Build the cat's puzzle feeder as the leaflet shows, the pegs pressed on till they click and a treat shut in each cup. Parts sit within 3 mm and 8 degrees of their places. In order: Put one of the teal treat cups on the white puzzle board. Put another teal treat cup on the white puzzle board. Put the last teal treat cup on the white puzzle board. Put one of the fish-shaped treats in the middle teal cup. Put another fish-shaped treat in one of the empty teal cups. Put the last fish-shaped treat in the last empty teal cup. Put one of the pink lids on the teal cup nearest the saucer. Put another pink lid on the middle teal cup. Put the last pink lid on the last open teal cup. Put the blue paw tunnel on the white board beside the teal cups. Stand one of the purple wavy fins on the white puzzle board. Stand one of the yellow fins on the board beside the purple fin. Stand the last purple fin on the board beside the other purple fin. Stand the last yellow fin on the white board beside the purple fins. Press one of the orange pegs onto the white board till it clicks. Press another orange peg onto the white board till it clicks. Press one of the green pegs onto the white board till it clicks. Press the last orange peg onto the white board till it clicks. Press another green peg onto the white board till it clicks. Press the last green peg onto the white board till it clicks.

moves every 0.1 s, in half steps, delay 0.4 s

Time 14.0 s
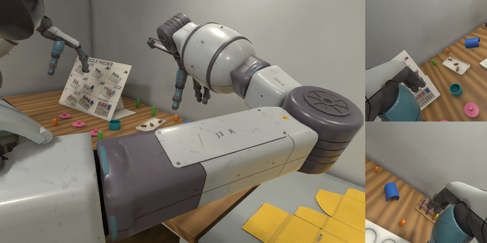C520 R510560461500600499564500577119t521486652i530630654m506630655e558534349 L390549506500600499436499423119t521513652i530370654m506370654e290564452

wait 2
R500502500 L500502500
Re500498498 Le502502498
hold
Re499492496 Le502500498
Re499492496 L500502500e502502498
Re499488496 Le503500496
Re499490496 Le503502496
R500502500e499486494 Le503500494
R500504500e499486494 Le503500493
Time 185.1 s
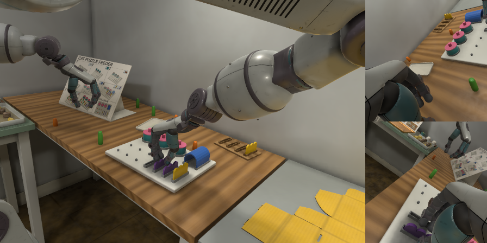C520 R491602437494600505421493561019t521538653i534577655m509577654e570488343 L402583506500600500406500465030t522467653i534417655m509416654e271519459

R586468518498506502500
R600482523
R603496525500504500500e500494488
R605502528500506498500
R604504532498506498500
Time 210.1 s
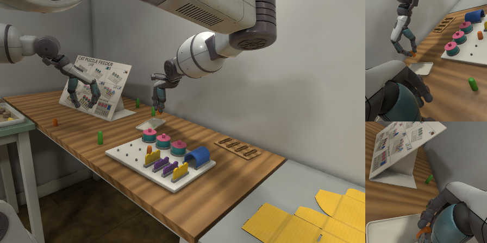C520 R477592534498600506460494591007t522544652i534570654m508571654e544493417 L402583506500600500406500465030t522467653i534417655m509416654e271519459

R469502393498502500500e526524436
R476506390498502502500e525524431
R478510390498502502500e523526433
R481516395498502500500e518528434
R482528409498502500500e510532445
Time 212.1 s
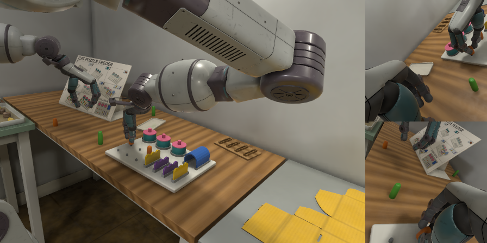C520 R457602472498600505465494594007t521544652i533571654m509572654e557514379 L402583506500600500406500465030t522467653i534417655m509416654e271519459

R500516498t501521492i498490496m500489494
R502518498t502524491i498488496m500488494
R502522498t502526490i498488495m499487494
R502522498
R500518498
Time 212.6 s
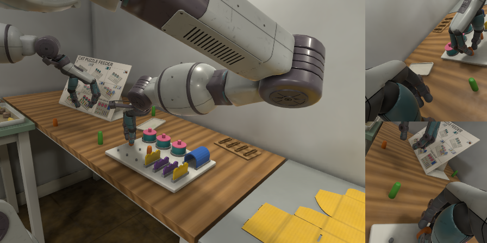C520 R457603472498600507466493594007t521543652i533570654m508571654e556516378 L402583506500600500406500465030t522467653i534417655m509416654e271519459

Rt504526490
R502510500
R502506500
hold
hold
hold
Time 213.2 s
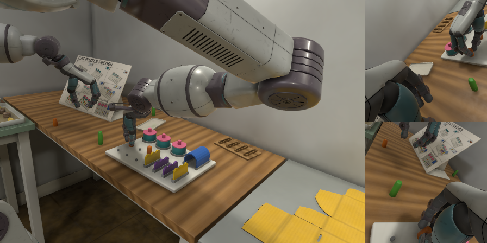C520 R457605472498600507466492594006t521544652i533570654m508572654e556517377 L402583506500600500406500465030t522467653i534417655m509416654e271519459

hold
R502504500t502516495i499493498m500492497
R502500500t500503499i500499499m500499499
Rt500499500i500501500m500501500
L502500498
Rt500499500i499501500m500501500 L513506484500506500500
L528514469500514498500
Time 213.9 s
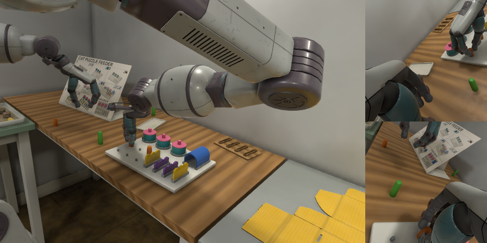C520 R457604472498600507466493594007t521544652i534570654m508572654e556517377 L402583506500600500406500465030t522467653i534417655m509416654e271519459

R500496500t500497500i500504500m500504500 L543520453501522496500
R502488500t500491500i500510500m500510500 L554526441501526496500
R506474499i500512500m501511500e510478502 L559530434501530496500
R514460499i500507501m501506501e516466499 L560530432501530496500
R533446500e524450490 L552526440501526496500
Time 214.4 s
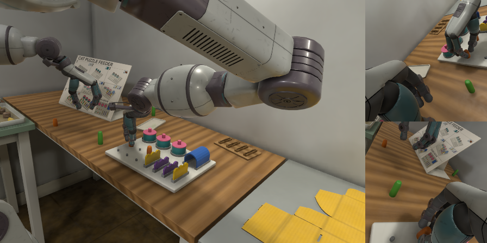C520 R457604472498600507466493594011t521541653i533572654m508573654e556517377 L405584503501600500405501469030t522467653i534417655m509416654e272521460

R551438501496500499500e528436481 L544524451499522496500
R567432502t500500501e531424473 L531522465499514496500
R577432502496500499500 L520520477498508498500
R583438501494500499500 L508514487
R587438502494500499500
